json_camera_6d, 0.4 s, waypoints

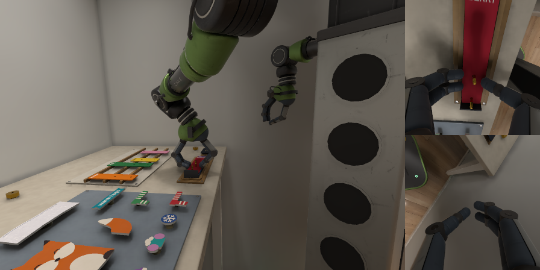R 268 -62 816, -28 77 57, -51 -63 59, 6, tips 0 -13 146, 12 11 147, -12 11 147. L -24 101 630, 4 99 17, 99 -1 -17, 27, tips 0 22 129, 12 -22 131, -12 -22 131. Base. Camera 218, -3 -99 -17
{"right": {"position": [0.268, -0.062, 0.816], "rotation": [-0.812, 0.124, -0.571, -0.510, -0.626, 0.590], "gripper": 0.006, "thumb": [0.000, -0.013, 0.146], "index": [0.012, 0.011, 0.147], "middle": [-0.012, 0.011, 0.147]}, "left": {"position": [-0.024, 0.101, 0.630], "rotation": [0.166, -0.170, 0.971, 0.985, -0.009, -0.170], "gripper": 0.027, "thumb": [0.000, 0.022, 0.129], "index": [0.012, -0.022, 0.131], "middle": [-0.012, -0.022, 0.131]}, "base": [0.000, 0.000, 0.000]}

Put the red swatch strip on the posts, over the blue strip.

{"right": {"position": [0.268, -0.062, 0.816], "rotation": [-0.811, 0.124, -0.571, -0.510, -0.626, 0.590], "gripper": 0.006, "thumb": [0.000, -0.013, 0.146], "index": [0.012, 0.010, 0.146], "middle": [-0.012, 0.010, 0.146]}, "left": {"position": [-0.023, 0.103, 0.630], "rotation": [0.166, -0.170, 0.971, 0.985, -0.009, -0.170], "gripper": 0.032, "thumb": [0.000, 0.025, 0.129], "index": [0.012, -0.025, 0.131], "middle": [-0.012, -0.025, 0.131]}, "base": [0.000, 0.000, 0.000]}
